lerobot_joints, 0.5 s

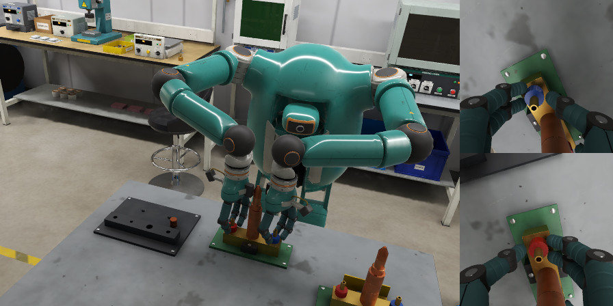R joints 95 43 -80 86 -89 83 75, 509 -83 61, 0 0 -100, -98 20 0, 25, tips 0 -21 145, 12 21 147, -12 21 146. L joints 92 33 -71 80 -95 89 36, 509 27 61, 0 -1 -100, 87 -49 0, 23, tips 0 20 145, 12 -19 146, -12 -20 147. Torso joints 469. Base. Camera 1267 120 681, -85 -25 -47, -31 95 6
{"right_j1.pos": 95.2, "right_j2.pos": 42.5, "right_j3.pos": -79.6, "right_j4.pos": 86.3, "right_j5.pos": -88.6, "right_j6.pos": 82.5, "right_j7.pos": 75.2, "right_grip.pos": 20, "right_thumb_x.pos": 0.0, "right_thumb_y.pos": -21.2, "right_thumb_z.pos": 145.2, "right_index_x.pos": 11.5, "right_index_y.pos": 20.6, "right_index_z.pos": 146.8, "right_middle_x.pos": -11.5, "right_middle_y.pos": 21.3, "right_middle_z.pos": 146.4, "left_j1.pos": 91.6, "left_j2.pos": 32.5, "left_j3.pos": -70.5, "left_j4.pos": 79.8, "left_j5.pos": -95.1, "left_j6.pos": 89.2, "left_j7.pos": 36.3, "left_grip.pos": 18, "left_thumb_x.pos": 0.0, "left_thumb_y.pos": 20.2, "left_thumb_z.pos": 144.6, "left_index_x.pos": 11.5, "left_index_y.pos": -19.4, "left_index_z.pos": 146.3, "left_middle_x.pos": -11.5, "left_middle_y.pos": -19.6, "left_middle_z.pos": 146.5, "t1.pos": 469.5, "forward.pos": 0.0, "left.pos": 0.0, "turn_left.pos": 0.0}

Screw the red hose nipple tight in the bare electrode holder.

{"right_j1.pos": 94.8, "right_j2.pos": 42.2, "right_j3.pos": -78.8, "right_j4.pos": 86.4, "right_j5.pos": -89.3, "right_j6.pos": 83.3, "right_j7.pos": 13.4, "right_grip.pos": 22, "right_thumb_x.pos": 0.0, "right_thumb_y.pos": -22.2, "right_thumb_z.pos": 145.2, "right_index_x.pos": 11.5, "right_index_y.pos": 21.8, "right_index_z.pos": 146.8, "right_middle_x.pos": -11.5, "right_middle_y.pos": 22.1, "right_middle_z.pos": 146.3, "left_j1.pos": 90.6, "left_j2.pos": 32.2, "left_j3.pos": -68.9, "left_j4.pos": 79.7, "left_j5.pos": -96.1, "left_j6.pos": 90.6, "left_j7.pos": 98.2, "left_grip.pos": 20, "left_thumb_x.pos": 0.0, "left_thumb_y.pos": 21.4, "left_thumb_z.pos": 144.7, "left_index_x.pos": 11.5, "left_index_y.pos": -21.3, "left_index_z.pos": 146.3, "left_middle_x.pos": -11.5, "left_middle_y.pos": -21.6, "left_middle_z.pos": 146.6, "t1.pos": 469.4, "forward.pos": 0.0, "left.pos": -0.1, "turn_left.pos": 0.0}
